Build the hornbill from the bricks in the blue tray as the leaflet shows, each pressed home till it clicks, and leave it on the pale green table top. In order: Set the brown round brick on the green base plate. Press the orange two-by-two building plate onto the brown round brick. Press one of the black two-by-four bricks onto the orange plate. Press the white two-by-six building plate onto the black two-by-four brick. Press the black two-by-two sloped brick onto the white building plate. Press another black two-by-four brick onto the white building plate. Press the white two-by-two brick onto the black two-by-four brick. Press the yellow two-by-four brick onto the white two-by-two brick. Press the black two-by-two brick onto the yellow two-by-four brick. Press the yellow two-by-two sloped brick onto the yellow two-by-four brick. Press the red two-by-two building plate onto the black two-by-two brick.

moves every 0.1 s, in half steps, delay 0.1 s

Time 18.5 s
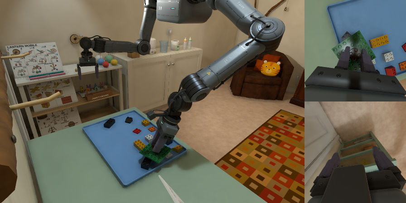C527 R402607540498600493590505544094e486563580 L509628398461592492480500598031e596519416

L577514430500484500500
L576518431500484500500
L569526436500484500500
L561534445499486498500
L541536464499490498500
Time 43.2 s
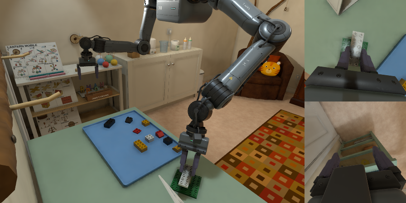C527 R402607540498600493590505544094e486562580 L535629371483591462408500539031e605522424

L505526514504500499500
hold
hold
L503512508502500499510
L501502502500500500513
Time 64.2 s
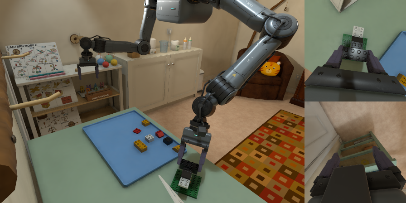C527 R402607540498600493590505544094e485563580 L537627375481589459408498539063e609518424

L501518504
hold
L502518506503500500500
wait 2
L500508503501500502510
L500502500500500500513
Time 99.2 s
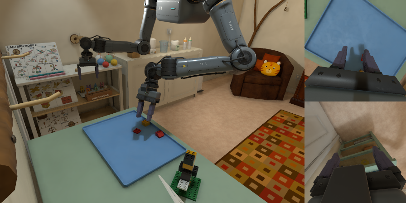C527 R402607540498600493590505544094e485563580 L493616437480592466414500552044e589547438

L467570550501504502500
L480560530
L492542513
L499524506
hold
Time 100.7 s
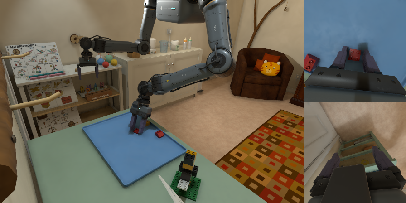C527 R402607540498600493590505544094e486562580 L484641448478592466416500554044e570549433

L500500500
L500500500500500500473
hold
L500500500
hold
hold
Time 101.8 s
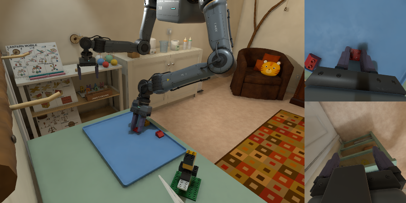C527 R402607540498600493590505544094e486562580 L485638448478592467416500554031e571549433

L522424466500498500500
L534426452499496498500
L541432442500496497500
L546440431502496499500
L551448425500496500500e566498538
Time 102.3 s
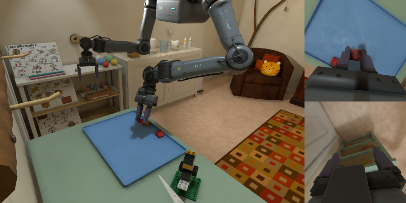C527 R402607540498600493590505544094e486562580 L493619435479592467415500552031e586545434

L553454421498494501500e555498537
L556460421499494498500e542498533
L556464421499496498500e531492522
L556470418499494498500e528486507
L557474415500494500500e527478492
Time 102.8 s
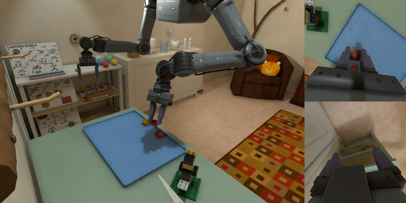C527 R402607540498600493590505544094e486562580 L508607413480592465413500549031e600543442

L557476415500494500500e528470484
L557480415e528466484
L558484417500496500500e526466485
L559490416500494500500e525468486
L557498415499494498500e520474490
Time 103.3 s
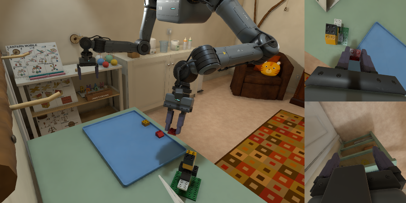C527 R402607540498600493590505544094e486563580 L524601390482592465410499545031e608535439

L553506421499494498500e514480492
L547516432e509486496
L531524454498498501500
L514526479498498501500
L505518496
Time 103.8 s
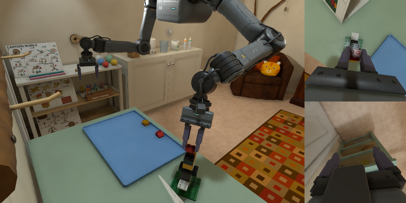C527 R402607540498600493590505544094e486562580 L535605372483592464409500541031e611531437

L502506499
hold
hold
L498502504489500496500
L496502505480500493500
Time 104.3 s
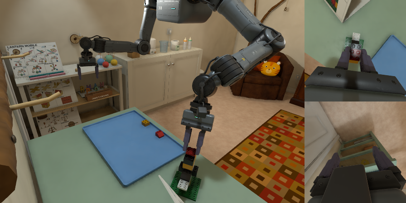C527 R402607540498600493590505544094e486562580 L536607372484591462409501541031e612531437

L498502507480500493500
L500502503482500493500
L500500497489500496500
L502500496
L500502497501500502500
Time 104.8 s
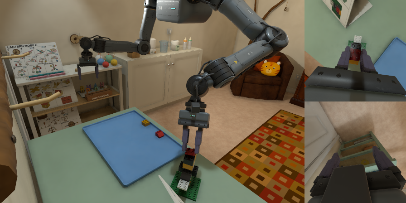C527 R402607540498600493590505544094e486562580 L536607372489586449409512540031e614529439

L502506499508500504500
L502510499520500507500
L502510499527500510500
L501514502520498507500
L501518504
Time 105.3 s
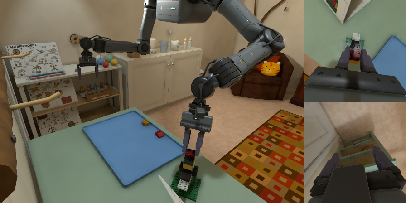C527 R402607540498600493590505544094e486562580 L536608372484591462409501541031e612531438

L502516506503500498500
L502514506
L502514506502500499500
hold
hold
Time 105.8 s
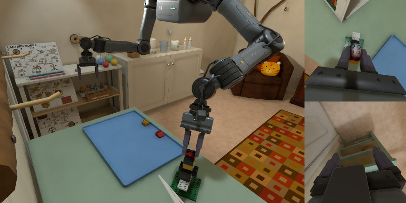C527 R402607540498600493590505544094e486562580 L536609372483592463409500541031e611532438

L500508503502500499510
L500502500500500500513
L500500500
Le498506504
hold
L500496500
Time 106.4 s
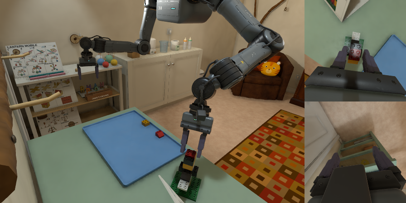C527 R402607540498600493590505544094e486563580 L536609372483592463409500541044e611532438

L501482502
L503468508
L510458523
L518452537
L520454543
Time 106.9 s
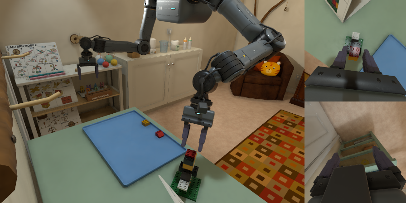C527 R402607540498600493590505544094e486563580 L537603374483591463409500541044e613531439

L518462544
L514472535
L510482523
L504492509
hold
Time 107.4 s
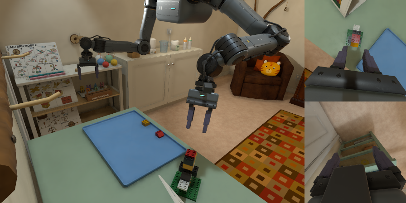C527 R402607540498600493590505544094e486563580 L541593384483592463409500541044e620528444

hold
hold
hold
hold
hold
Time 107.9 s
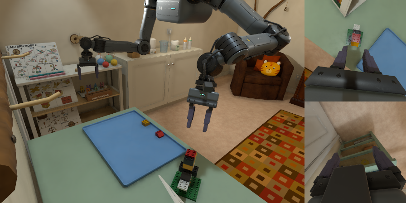C527 R402607540498600493590505544094e486563580 L541593384484592463409500541044e620527444

hold
hold
hold
hold
hold
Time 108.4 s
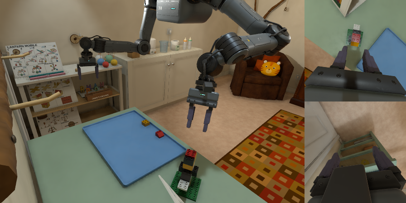C527 R402607540498600493590505544094e486563580 L541593384484592463409500541044e620527444

done
